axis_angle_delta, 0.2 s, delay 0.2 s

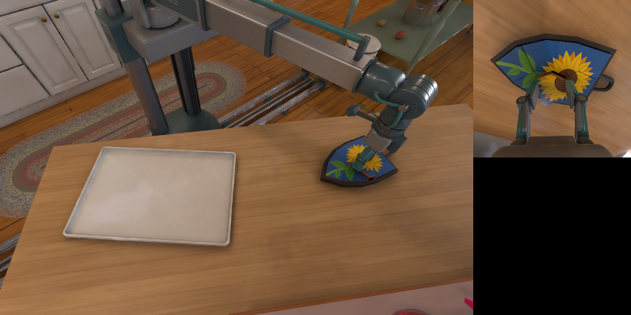R 925 132 57, -1 0 -100, -4 100 0, 48. Camera 1007 -381 627, -45 35 -82, 62 78 -1

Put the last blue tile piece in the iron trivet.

position: 0.2 0.3 -0.3; rotation: 0.92 -0.31 -0.24 0.2; gripper: 3.9
